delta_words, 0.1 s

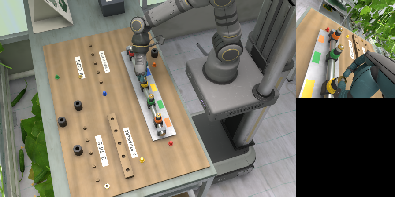R -16 1041 809, 10 99 -2, -21 0 -98, 6, tips 15 25 91, 15 50 92, 5 38 53. Base. Camera 1135, 0 82 57, 100 0 0

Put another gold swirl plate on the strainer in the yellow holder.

R left 1 cw 1 close 2t500499500i500499500m500500501 B500500500
